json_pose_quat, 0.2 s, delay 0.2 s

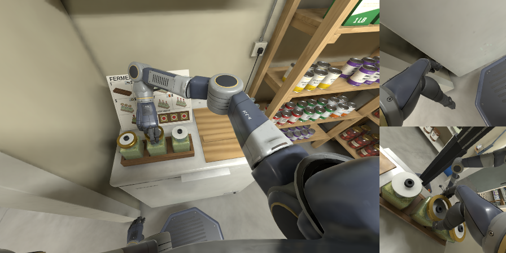R 466 48 1021, 1 13 -99, -100 -2 -1, 73, tips 15 4 125, 23 92 126, 6 92 125, -10 43 56, -22 42 51. L 171 237 521, 0 0 -100, -100 1 0, 96, tips 15 12 123, 21 -106 124, 4 -106 125, -13 -107 122, -28 -104 102. Base. Head -14 52. Camera 106 -19 1483, 60 -15 -79, -25 -97 0
{"right": {"position": [0.466, 0.048, 1.021], "rotation": [0.049, -0.713, 0.698, 0.043], "gripper": 0.073, "thumb": [0.015, 0.004, 0.125], "index": [0.023, 0.092, 0.126], "middle": [0.006, 0.092, 0.125], "ring": [-0.010, 0.043, 0.056], "little": [-0.022, 0.042, 0.051]}, "left": {"position": [0.171, 0.237, 0.521], "rotation": [0.001, -0.705, 0.710, 0.000], "gripper": 0.096, "thumb": [0.015, 0.012, 0.123], "index": [0.021, -0.106, 0.124], "middle": [0.004, -0.106, 0.125], "ring": [-0.013, -0.107, 0.122], "little": [-0.028, -0.104, 0.102]}, "base": [0.000, 0.000, 0.000], "head": [-0.250, 0.901]}

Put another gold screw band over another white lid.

{"right": {"position": [0.467, 0.052, 1.015], "rotation": [0.076, -0.711, 0.696, 0.064], "gripper": 0.058, "thumb": [0.016, 0.033, 0.122], "index": [0.022, 0.077, 0.126], "middle": [0.007, 0.077, 0.123], "little": [-0.021, 0.042, 0.051]}, "head": [-0.248, 0.900]}
